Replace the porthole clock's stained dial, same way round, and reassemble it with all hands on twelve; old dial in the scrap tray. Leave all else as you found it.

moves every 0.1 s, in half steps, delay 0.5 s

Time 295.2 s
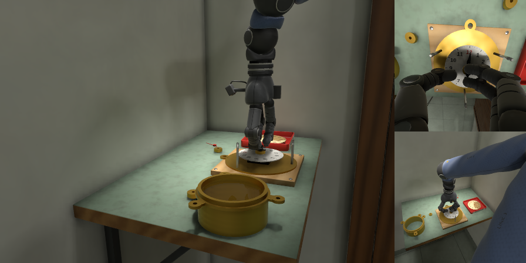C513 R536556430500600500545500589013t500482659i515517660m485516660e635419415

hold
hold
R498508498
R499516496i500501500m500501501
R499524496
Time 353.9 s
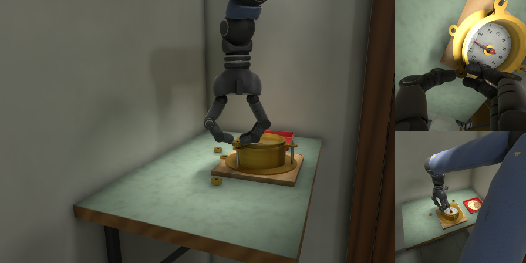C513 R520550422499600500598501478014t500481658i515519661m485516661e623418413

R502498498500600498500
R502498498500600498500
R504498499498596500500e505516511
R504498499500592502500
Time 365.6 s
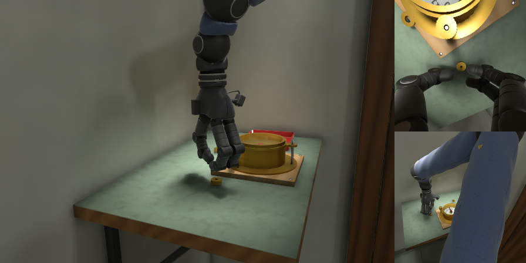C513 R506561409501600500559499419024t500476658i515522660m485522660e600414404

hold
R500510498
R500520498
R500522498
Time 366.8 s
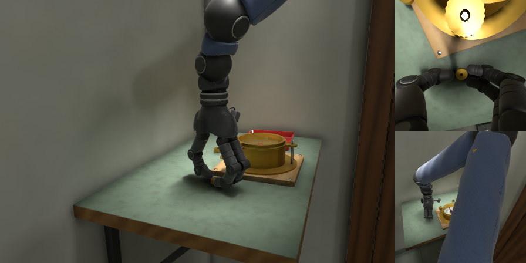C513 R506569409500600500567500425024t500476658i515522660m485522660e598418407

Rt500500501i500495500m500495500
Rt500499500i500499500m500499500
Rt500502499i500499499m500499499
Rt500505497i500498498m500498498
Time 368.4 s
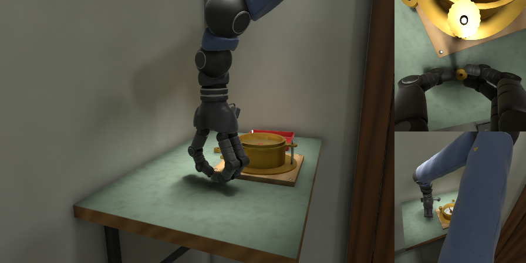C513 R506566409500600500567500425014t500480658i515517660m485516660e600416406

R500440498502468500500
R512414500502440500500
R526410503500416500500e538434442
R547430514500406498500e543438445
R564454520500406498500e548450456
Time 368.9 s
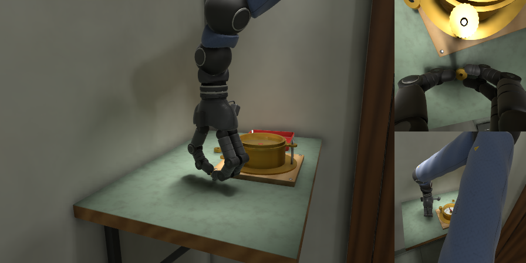C513 R506565409500600500567500426014t500480658i515517660m485516660e600414404

R572476523498406500500e550462468
R574484523498406500500e546466470
R576488522500406498500e542470469
R576488522500408498500e540472469
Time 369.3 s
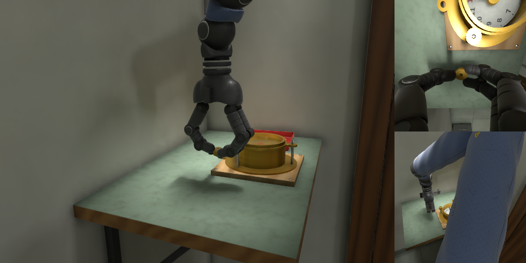C513 R511547410500600501596500473014t500480658i515517660m485516660e608401392

R578488524500408498500e540472469
R580488524500410500500e540474469
R582488524500414500500e545478476
R578490524500426498500e561496500
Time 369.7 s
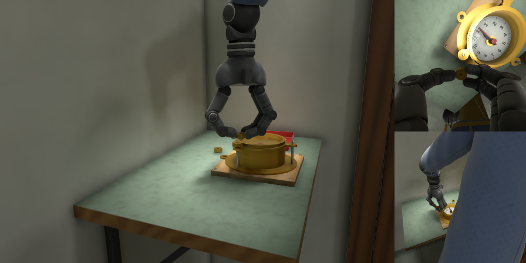C513 R525544415500600500595500532014t500480658i515517660m485516660e618393385

R568490521500442498500e572512523
R548492516500466498500e561516528
R527494507500486498500e538512521
R508496501e513506512
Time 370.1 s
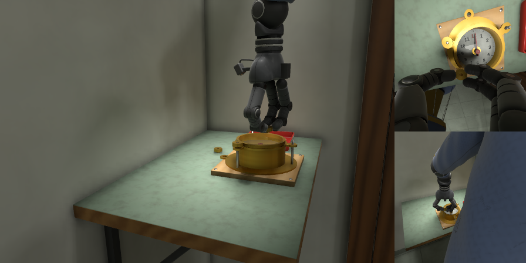C513 R542542420500600500555500583014t500480658i515517660m485516660e628387378

hold
hold
hold
hold
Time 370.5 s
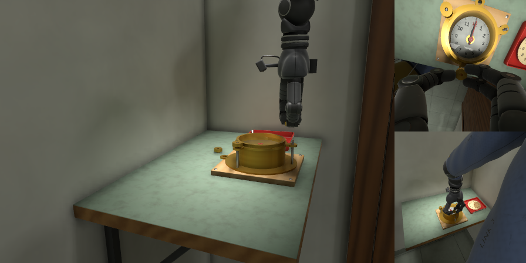C513 R556540425500600500523500597014t500480658i515517660m485516660e641389382

hold
hold
hold
hold
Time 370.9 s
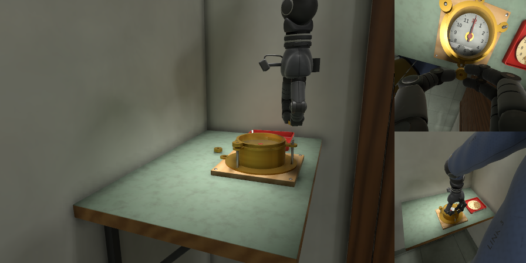C513 R556540425500600500523500597014t500480658i515517660m485516660e641389382

R498498498502498500500
hold
R498496498500500500500
R498496498
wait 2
R498502498
R499510496e509516523
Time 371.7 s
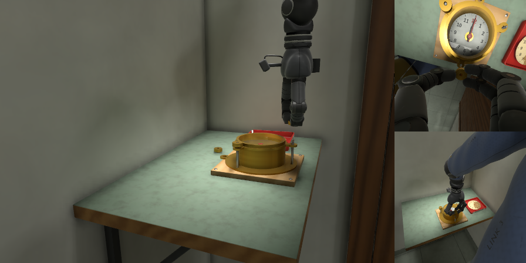C513 R556540425500600501522499598014t500480658i515517660m485516660e641389382

R501520496e517528542
R500528498e519538555
R498526500e516538550
R498520498e515534540
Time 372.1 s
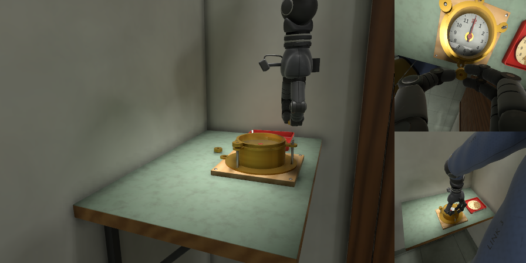C513 R555540425500600500522500597014t500480658i515517660m485516660e641389382

R499512496e514526532
R500506498e513522528
R498502498e509516521
hold
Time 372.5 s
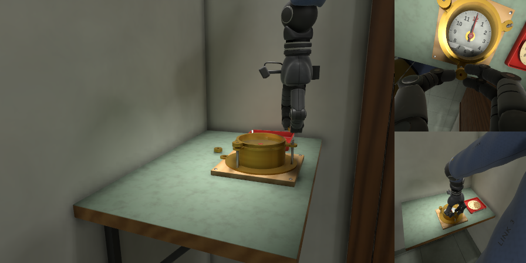C513 R556546425500600500522500597014t500480658i515517660m485516660e644396391

hold
hold
hold
hold
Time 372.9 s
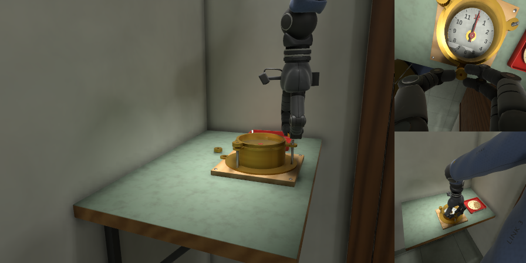C513 R556548425500600500522500597014t500480658i515517660m485516660e647400396

R498500498e507512511
R498502498e512520520
R498504498e513524526
R500504498e513522526
R500504498e513524526
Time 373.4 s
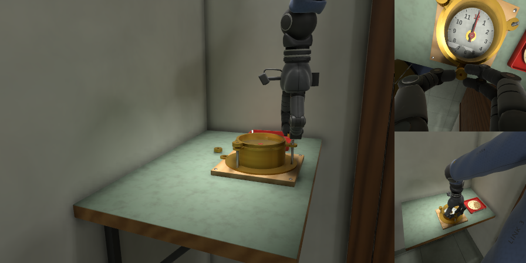C513 R556548425500600500522500597014t500480658i515517660m485516660e647400396

R498504498e511524524
Re508516515
R498498498
hold
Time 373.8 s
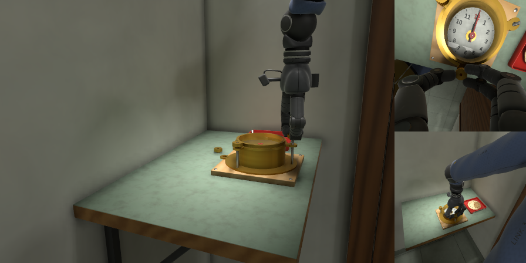C513 R555549425500600500522500597014t500480658i515517660m485516660e649404400

hold
hold
Rt500502499i500498499m500499500e507510511
R498498498500498500500t500499500i500499500m500499500e512518518
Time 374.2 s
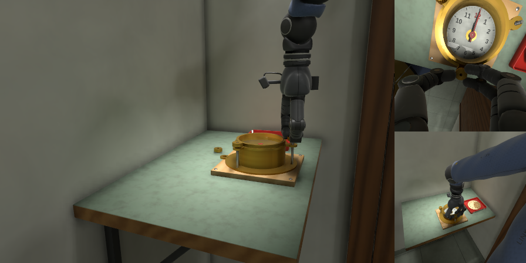C513 R555550425500600500522500597014t500480658i515517660m485516660e650407403

Rt500498500i500502500m500501500e513522522
R500498498500500500500t500498500i500503500m500503500e514522520
R498496498t500497500i500504500m500505500e508514513
Rt500496500i500505500m500506500
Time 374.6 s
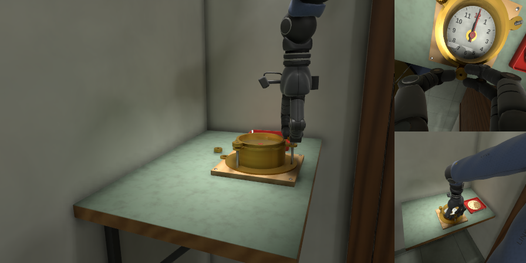C513 R556550425500600500522500597014t500480658i515517660m485516660e651407403

R498498498t500497500m500505500
R498500498t500507500i500495500m500495500
Rt500507500i500495500m500495500
Rt500506500i500495500m500495500
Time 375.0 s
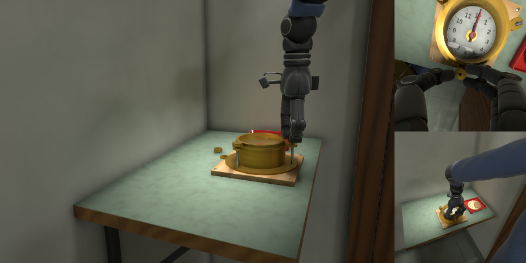C513 R556550425500600500522500598019t500478658i515519660m485518660e653411407

Rt500499500i500495500m500495500
Ri500499500m500499500
Rt500503498i500497498m500497498
R499500496t500509495i500494496m500494496
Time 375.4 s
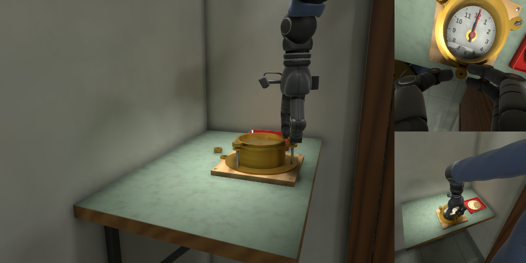C513 R555550425500600500522500598020t500478659i515520660m485520660e653411407

Rt500512494i500491495m500491495
hold
R499498496502522500500t500510495
R499498496500560500500t500509496i500491496m500491496
R498498498500590500500t500508496m500492496
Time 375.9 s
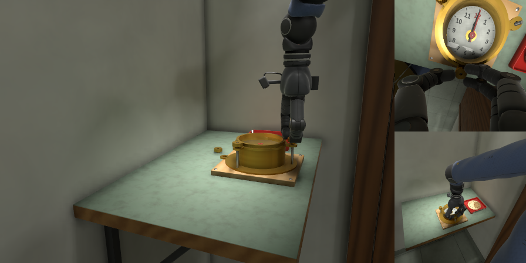C513 R556550425500600500522500598015t500480658i515518660m485517660e653411407

R498498498500602500500t500507496i500492496e510524519
R498498498500602500500
R498498498500602500500e510522519
R498498498500602500500t500506497m500493496
R498498498500600500500e510522517
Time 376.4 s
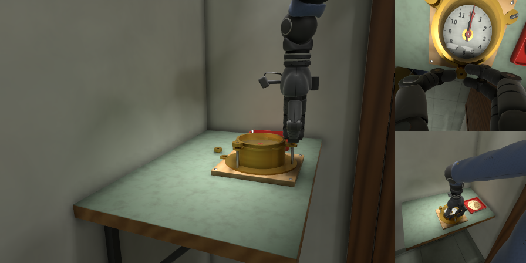C513 R555550425500600500548500588014t500481658i515518660m485517660e654413409

R498498498500600500500
R498498498500602500500e510524517
R498498498500602500500
R498498498500600500500e508522515
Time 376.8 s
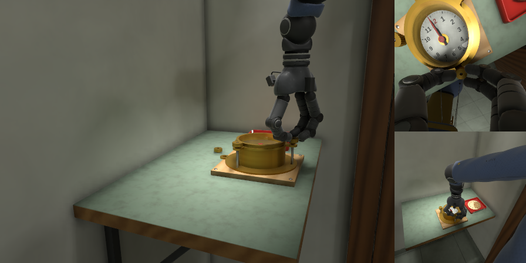C513 R555550425500600500595500533014t500481658i515518660m485517660e656417412

R498498498500600500500
R498498498500602500500
R498498498500602500500e508522515
R498498498500600500500
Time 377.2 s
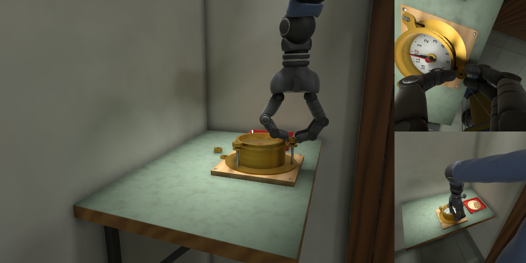C513 R555550425500600500592500460014t500481658i515518660m485517660e657422416

R498498498500602500500e506520513
R498498498500602500500
R498498498500600500500e506520513
R498498498500600500500
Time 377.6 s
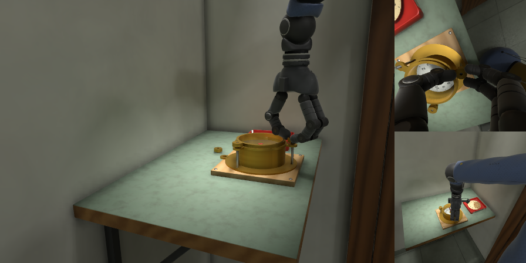C513 R555550426500600500542500409014t500481658i515518660m485517660e659426418

R498498498502602500500
R498496498500602500500e507520511
R498496498500602500500
R500496498500602500500e507520511
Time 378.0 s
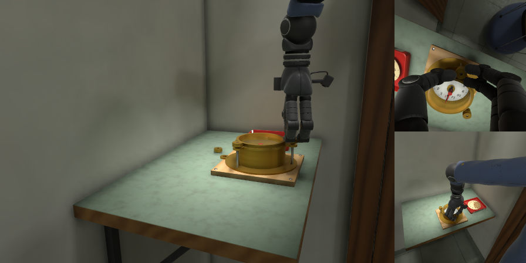C513 R555550426500600500470500405014t500480658i515518660m485517660e660430421

R500496498500602500500
R498496498500600502500e509518509
R498496498500602500500
R498496498500604500500
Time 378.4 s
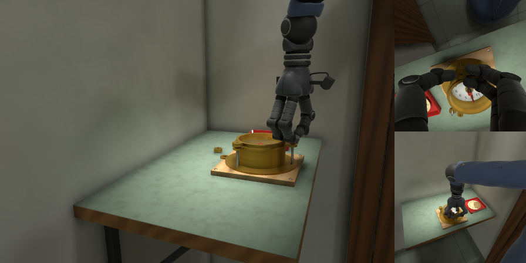C513 R556550425500600500410500457014t500480658i515517660m485517660e661433423

R498496498500580500500t500503499i500496498m500497498e505510505
R498496498502540500500t500500499i500500499m500500501e503490494
Rt500498500i500502500m500502500e502480488
R500496498t500497500i500503500m500503500e502478488
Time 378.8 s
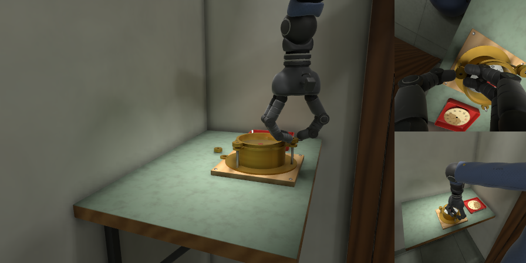C513 R556550425500600500402500520014t500480658i515517660m485517660e662437425

R500494498500478500500t500496500i500505500m500505499e502478486
R498492498500440500500i500505500m500505500e502480486
R498494498500410500500t500498500m500504500e501484490
R498494500500400500500
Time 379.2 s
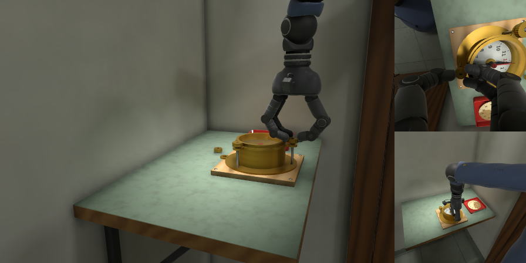C513 R556550425500600500421500561015t500480658i515517660m485517660e662436424

R500496500500398500500e497486492
R498498500500398500500
R498496498500400498500
R498498498500404498500
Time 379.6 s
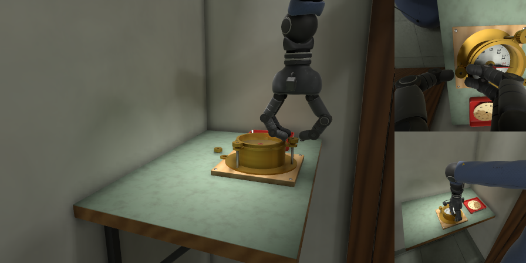C513 R556550425500600500407500537024t500476658i515523660m485522660e661431421

R496498498500406500500
R496498498500402500500
R498498498502400500500
R498498498502398500500e495486489
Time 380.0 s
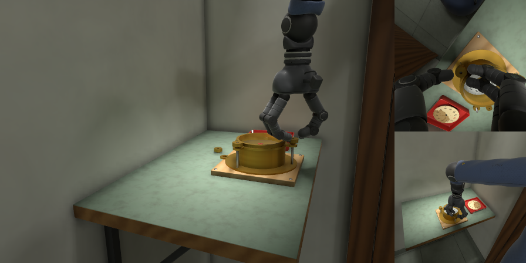C513 R556549426500600500406500465026t500475658i515524660m485523660e660428420

R498498498500398500500
R497496496500400500500e494482487
R499498496500400498500
R499496496500398500500e492482487
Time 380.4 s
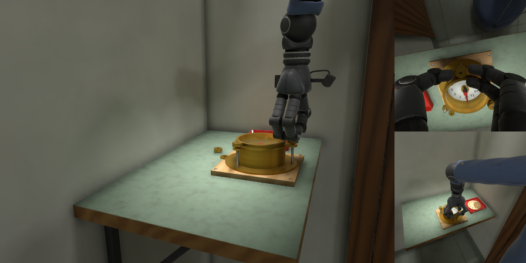C513 R555549426500600500451500413026t500475658i515524660m485523660e660426419

R496496498500400500500
R498498498502400500500
R499498496502398500500e494484487
R501498496500398500500
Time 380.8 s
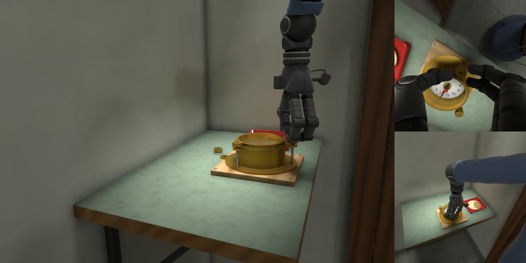C513 R555549425500600500522500402026t500475658i515524660m485523660e658422416

R499496496500400500500e494482485
R499498496500400500500
R499498496500400500500e492482485
R501498496500398500500
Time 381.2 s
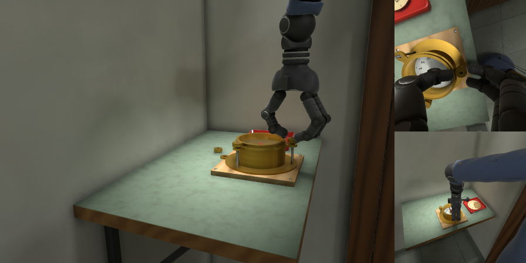C513 R555550425500600500582500442026t500475658i515524660m485523660e656418413

R501496496500398500500e492480485
R500496498500400500500
R500498498502400500500e490482485
R500502498502400500500
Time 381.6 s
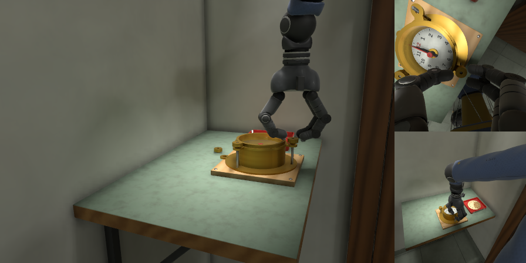C513 R555549425500600500599500512026t500475658i515524660m485523660e654414409

R500502498500416500500t500506501i500495500m500495500
R498502498500454500500
R498500498500486500500t500506500i500495500m500495500e506514513
Ri500495500m500495500
